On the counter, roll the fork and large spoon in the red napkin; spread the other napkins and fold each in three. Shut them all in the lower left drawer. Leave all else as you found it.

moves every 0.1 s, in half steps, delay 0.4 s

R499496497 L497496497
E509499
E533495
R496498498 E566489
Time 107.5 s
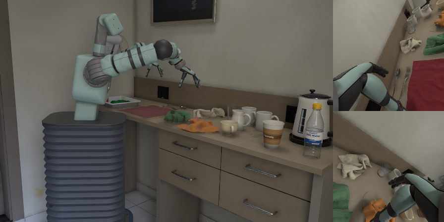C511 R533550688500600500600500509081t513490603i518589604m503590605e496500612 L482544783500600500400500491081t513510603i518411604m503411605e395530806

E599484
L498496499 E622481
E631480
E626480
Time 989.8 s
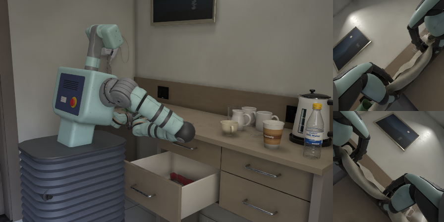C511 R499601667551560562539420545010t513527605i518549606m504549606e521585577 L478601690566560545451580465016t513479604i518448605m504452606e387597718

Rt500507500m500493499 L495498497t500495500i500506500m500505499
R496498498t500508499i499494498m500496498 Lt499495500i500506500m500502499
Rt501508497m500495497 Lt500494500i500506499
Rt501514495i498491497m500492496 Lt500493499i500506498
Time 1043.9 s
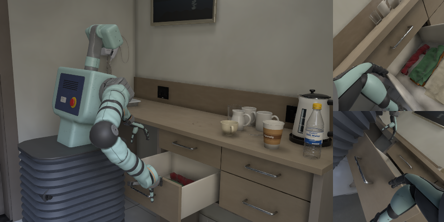C511 R491655575511594532528466590081t513489603i518589604m504590605e448570501 L467622667506600497417504444081t513510603i518411604m503410605e389613693

hold
hold
R501496501
R504498504501502499500
R505500509504504499500
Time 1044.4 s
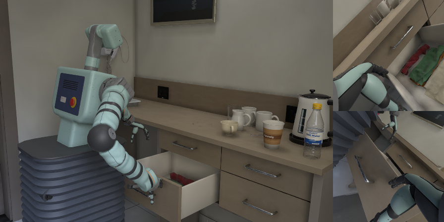C511 R491656575511594533528465589081t513489603i518589604m504590605e447571502 L467622667506600497417504444081t513510603i518411604m503410605e389613693

R509500513506504498500
R510500515506506498500
R513500518507506496500
R516500521509506495500
R518502524510508496500
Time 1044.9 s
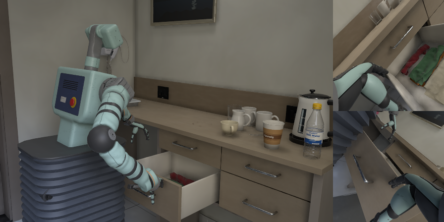C511 R492656576511593534529464588081t513489603i518589604m504590605e447573503 L467622667506600497417504444081t513510603i518411604m503410605e389613693

R520504525510510496500m498504499
R520504525510510496500m498505499
R520502525510508496500m498505499
R520502522509508495500
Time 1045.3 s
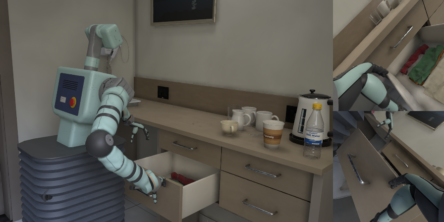C511 R496657581516590540532457584081t513489603i518589604m505586606e444580507 L467622667506600497417504444081t513510603i518411604m503410605e390613693

R521500524509508495500m498506499
R521500524507508496500
R521500524507508496500m497506499
R520500525507508496500
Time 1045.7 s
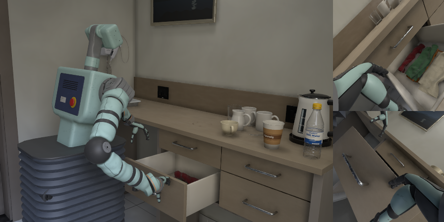C511 R500658585521587545536450579081t513489603i518589604m504587605e442586510 L467622667506600497417504444081t513510603i518411604m503410605e389613693

R520500525507508496500m498506499
R521500524506508495500
R521500524506508495500
R521500524507506496500
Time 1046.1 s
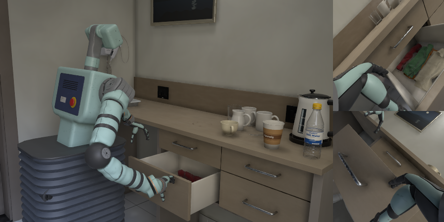C511 R505659591527583549539444573081t513489603i518589604m503589605e441593517 L467622667506600497417504444081t513510603i518411604m503410605e390613693

R521500524507506496500
R521500524504508496500
R520500525504508496500
R518500524507508496500
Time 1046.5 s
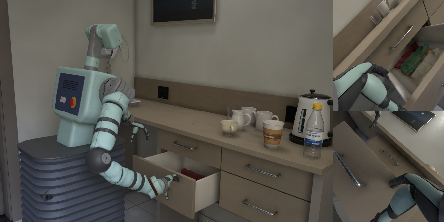C511 R510660596532580551541439568081t513489603i518589604m503589605e440598521 L467622667506600497417504444081t513510603i518411604m503410605e389613693

R521500524507506496500
R521500524506506495500
R520500525506508495500
R520500525506508495500
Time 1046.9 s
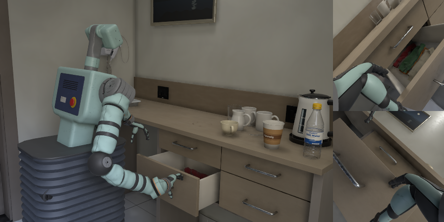C511 R515660602537575554542434562081t513489603i518589604m503590605e440604529 L467622667506600497417504444081t513510603i518411604m503410605e389613693

R521500524504506496500m500505499
R521500524506506498500
R521498524506506498500m500505500
R521498524503504497500
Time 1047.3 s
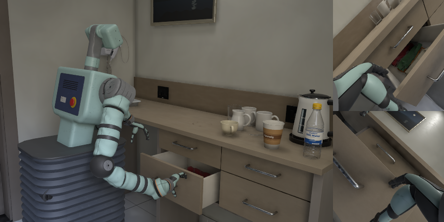C511 R519661607542572556543430557081t513489603i518589604m503590605e441608534 L467622667506600497417504444081t513510603i518411604m503410605e389613693

R523498523502504496500
R523498523503504497500m500504499
R521498524501504499500m500504499
R521498524501504499500
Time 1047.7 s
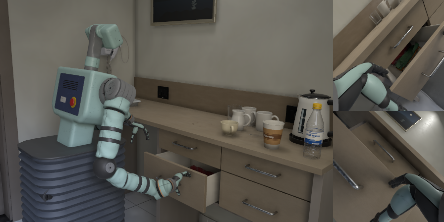C511 R524661612547568557544427552081t513489603i518589604m503590605e442612542 L467622667506600497417504444081t513510603i518411604m503410605e389613693

R523498525503504497500
R524498524
R523498523500502497500
R521498521502504496500
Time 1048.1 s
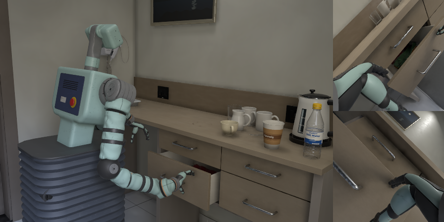C511 R529662617550566556544425549081t513489603i518589604m503590606e445615547 L467622667506600497417504444081t513510603i518411604m503410605e389613693

R520498522503504497500m500503499
R517498519
R515496516501502499500
R512496513m501503499
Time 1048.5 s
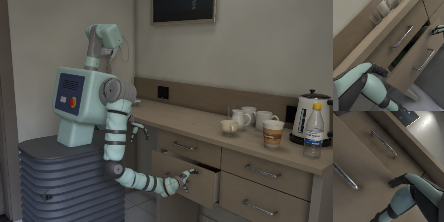C511 R535662623553564556543423547081t513489603i518589604m503590606e449618555 L467622667506600497417504444081t513510603i518411604m503410605e389613693

R509498510500502500500
R505498506
R503496503
R501496501
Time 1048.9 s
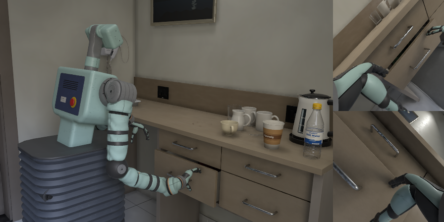C511 R539662627555562557543421544081t513489603i518589604m503589605e452619559 L467622667506600497417504444081t513510603i518411604m503410605e389613693

hold
hold
R501498501
R504498504
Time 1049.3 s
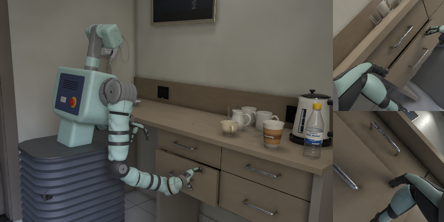C511 R540662628555562556544421544081t513489603i518589604m504590605e452619560 L467622667506600497417504444081t513510603i518411604m503410605e389613693

R505496506m499503500
R505496506
R505498506e503504513
R507498507e505504514
R505496506m500499500e508502509
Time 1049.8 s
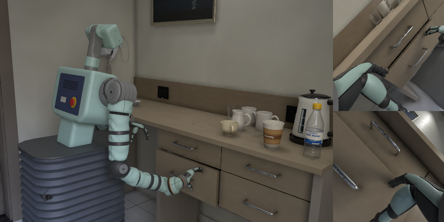C511 R541662628555562556544421544081t513489603i518589604m504590605e453619560 L467622667506600497417504444081t513510603i518411604m503410605e389613693

R505496506m500497500e508500506
R505496506e508500506
R505496506e510500505
R505496506
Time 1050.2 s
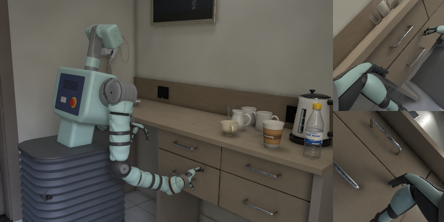C511 R543662630555562556544421544081t513489603i518589604m503593605e454620563 L467622667506600497417504444081t513510603i518411604m503410605e389613693

R505498506
R504498504
hold
R501496501
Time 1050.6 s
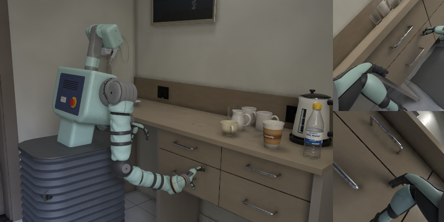C511 R544662631555562556544421544081t513489603i518589604m503590605e455620563 L467622667506600497417504444081t513510603i518411604m503410605e389613693

hold
Rm500501501
Rm500502501
R499498501500500500500
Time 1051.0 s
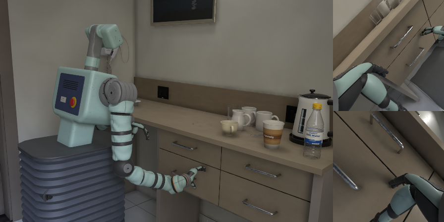C511 R545662632555562556544421544081t513489603i518589604m503589605e457620564 L467622667506600497417504444081t513510603i518411604m503410605e389613693

R499498501
R493496495m500503500
R487492488499500501500
R474488477497500503500m500501499
R466484468496500504500m500499499
R465476467493498507500
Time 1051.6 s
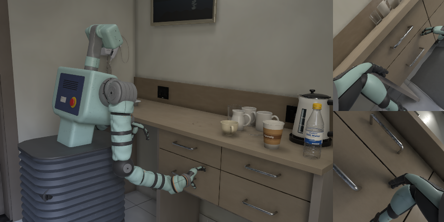C511 R545662632555562556543421544081t513490603i518589604m503590606e456620564 L467622667506600497417504444081t513510603i518411604m503410605e389613693

R466470468488498511500
R468466467487498512500
R469464468487496512500
R469464468487496512500
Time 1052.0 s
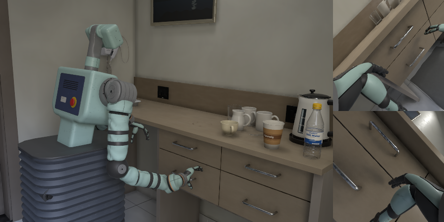C511 R538659626553566554546425547081t513490603i518589604m503590605e450618555 L467622667506600497417504444081t513510603i518411604m503410605e389613693

R469464471488496513500
R469462471488498513500
R469464468487498512500
R471464470487496512500
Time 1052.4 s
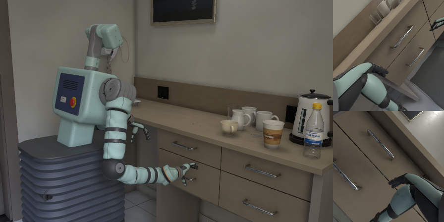C511 R531652618545576547552435556081t513490603i518589604m503590605e451610536 L467622667506600497417504444081t513510603i518411604m503410605e389613693

R470466473488496511500
R476474479491498508500
R485482486494498505500
R492490494
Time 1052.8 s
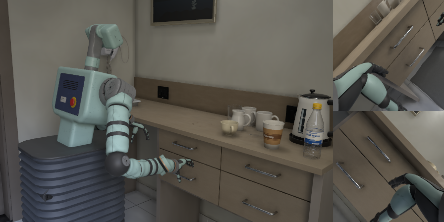C511 R525646612537584540557445562081t513490603i518589604m503590605e456601523 L467622667506600497417504444081t513510603i518411604m503410605e389613693

hold
R499496501500500500500
hold
hold
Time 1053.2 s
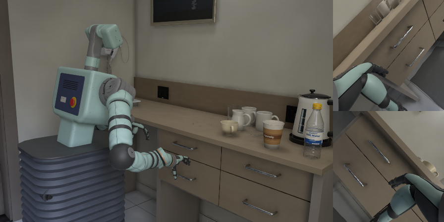C511 R521641608531588535558453566081t513490603i518589604m503590605e462591514 L467622667506600497417504444081t513510603i518411604m503410605e389613693

hold
hold
hold
hold
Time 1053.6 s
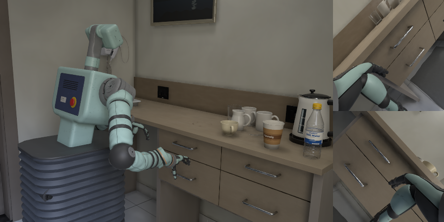C511 R521641608531588535558453566081t513490603i518589604m503590605e462591514 L467622667506600497417504444081t513510603i518411604m503410605e389613693

hold
hold
hold
hold
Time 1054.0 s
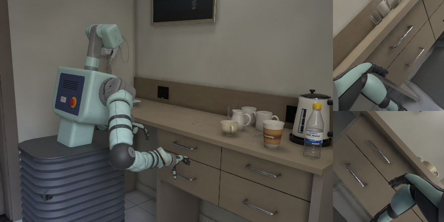C511 R521641608531588535558453566081t513490603i518589604m503590605e462591514 L467622667506600497417504444081t513510603i518411604m503410605e389613693

hold
hold
hold
hold
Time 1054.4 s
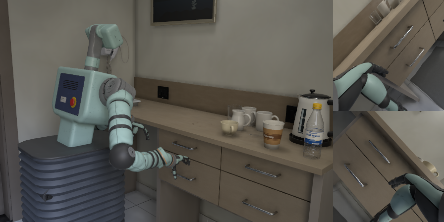C511 R521641608531588535558453566081t513490603i518589604m503590605e462591514 L467622667506600497417504444081t513510603i518411604m503410605e389613693

done
